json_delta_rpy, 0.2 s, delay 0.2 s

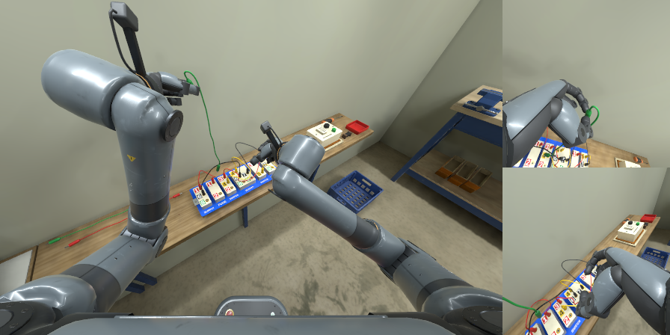R 524 -19 242, 26 67 -70, 85 -50 -17, 19, tips 17 22 107, 26 71 109, 6 44 75, -13 40 67. L 535 135 452, 66 -65 -38, -63 -75 21, 0, tips 17 -36 108, 25 -57 109, 6 -45 63, -14 -43 56. Base. Head 0 48. Camera 129 -1 622, 67 0 -74, 0 -100 0

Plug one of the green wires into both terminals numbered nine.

{"right": {"position": {"x": 0.5, "y": 0.7, "z": 0.7}}, "left": {"position": {"x": -0.4, "y": 0.7, "z": 0.7}}, "base": {"forward": 0.0, "left": 0.0, "turn_left": 7.0}}
